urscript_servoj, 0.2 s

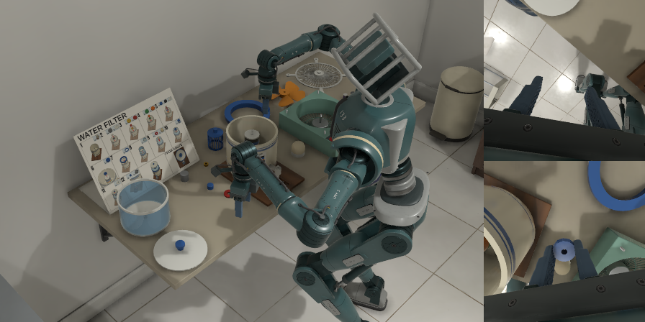R joints 100 41 -93 104 -81 92 -130, 448 -158 896, 0 1 -100, 22 -98 -1, 29. L joints 96 87 -79 119 99 -104 33, 339 398 925, 1 0 -100, 0 -100 0, 64. Torso joints 271. Base. Camera -133 1730 2297, 26 -72 -64, -94 -34 0
servoj([1.7520, 0.7148, -1.6170, 1.8111, -1.4170, 1.5989, -2.2640]) # right
rq_move(188) # right
servoj([1.6786, 1.5249, -1.3775, 2.0752, 1.7203, -1.8221, 0.5715]) # left
rq_move(106) # left
set_torso([0.271])
set_base([0.000, 0.000, 0.0000])

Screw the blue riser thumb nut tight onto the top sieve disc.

servoj([1.8198, 0.5953, -1.5894, 1.7449, -1.3431, 1.6556, -2.0895]) # right
rq_move(202) # right
servoj([1.6789, 1.5242, -1.3773, 2.0743, 1.7205, -1.8225, 0.5712]) # left
set_base([0.000, 0.000, 0.0001])
